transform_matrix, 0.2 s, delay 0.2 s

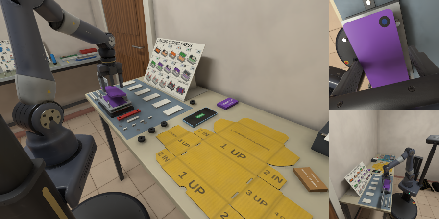R 376 -179 105, -4 6 -100, 50 -86 -8, 82. Base. Camera -473 -384 445, 86 -5 -51, -10 -99 -7
matrix: 0.862 0.504 -0.043 0.376 0.506 -0.860 0.065 -0.179 -0.004 -0.078 -0.997 0.105; gripper: 0.082
base: 0.000 0.000 0.000

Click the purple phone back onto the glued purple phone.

matrix: 0.862 0.507 0.003 0.385 0.507 -0.862 -0.003 -0.193 0.001 0.004 -1.000 0.102; gripper: 0.079
